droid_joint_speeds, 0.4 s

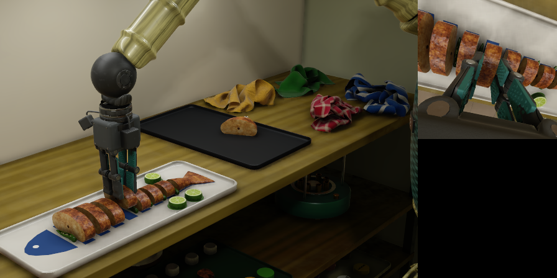R joints 126 -6 35 86 -33 -49 81, 769 128 69, -1 0 -100, -52 -85 0, 23. Torso joints 609. Base. Camera 353 1330 656, 18 -92 -36, -98 -19 0

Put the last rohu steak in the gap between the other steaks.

[-0.04, -0.02, -0.03, 0.00, -0.01, 0.06, 0.01, 0.83, 0.000, 0.000, 0.000, 0.000]
